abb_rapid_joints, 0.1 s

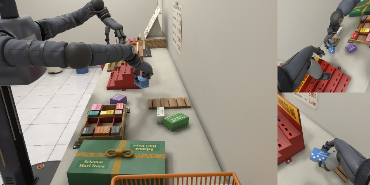R joints 88 12 -100 77 77 -37 54, 597 121 105, -16 35 -92, 90 45 1, 36, tips 15 20 124, 25 71 125, 7 72 125, -10 40 59, -21 40 53. L joints 100 70 -78 125 88 -73 28, 460 229 272, 0 0 -100, -88 48 0, 71, tips 15 -4 124, 24 -90 126, 6 -90 125, -10 -40 66, -21 -40 60. Torso joints 613. Base. Camera 629 -1097 535, -4 92 -38, 100 2 -4
T_ROB_R: MoveAbsJ [87.6,12.0,-100.1,77.0,76.7,-37.4,54.0], vmax, fine, tool0;
T_ROB_R: g_MoveTo 36.3;
T_ROB_R: Set_thumb [14.8,20.4,124.2];
T_ROB_R: Set_index [24.6,71.4,125.1];
T_ROB_R: Set_middle [7.3,72.0,125.1];
T_ROB_R: Set_ring [-9.6,39.8,59.1];
T_ROB_R: Set_little [-21.3,40.2,53.4];
T_ROB_L: MoveAbsJ [99.6,70.5,-77.8,124.6,88.2,-72.6,28.0], vmax, fine, tool0;
T_ROB_L: g_MoveTo 70.5;
T_ROB_L: Set_thumb [15.2,-4.1,124.1];
T_ROB_L: Set_index [23.7,-89.5,125.5];
T_ROB_L: Set_middle [6.0,-89.7,125.4];
T_ROB_L: Set_ring [-9.8,-40.1,65.8];
T_ROB_L: Set_little [-21.0,-39.5,59.5];
Set_torso [613.1];
Set_base [0.0,0.0,0.0];

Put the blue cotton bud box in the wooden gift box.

T_ROB_R: MoveAbsJ [89.6,21.5,-101.7,91.6,68.1,-39.5,66.7], vmax, fine, tool0;
T_ROB_R: g_MoveTo 21.3;
T_ROB_R: Set_thumb [20.4,65.0,105.1];
T_ROB_R: Set_index [21.5,47.5,118.1];
T_ROB_R: Set_middle [5.6,48.7,115.9];
T_ROB_R: Set_ring [-9.7,40.3,57.8];
T_ROB_R: Set_little [-21.1,40.5,52.8];
T_ROB_L: MoveAbsJ [100.0,70.4,-77.6,124.5,88.5,-73.0,28.0], vmax, fine, tool0;
T_ROB_L: g_MoveTo 70.7;
T_ROB_L: Set_thumb [15.3,-3.9,124.1];
T_ROB_L: Set_index [23.7,-89.7,125.5];
T_ROB_L: Set_middle [5.9,-89.9,125.4];
T_ROB_L: Set_ring [-9.8,-40.3,65.4];
T_ROB_L: Set_little [-20.7,-39.4,58.9];
Set_torso [610.2];
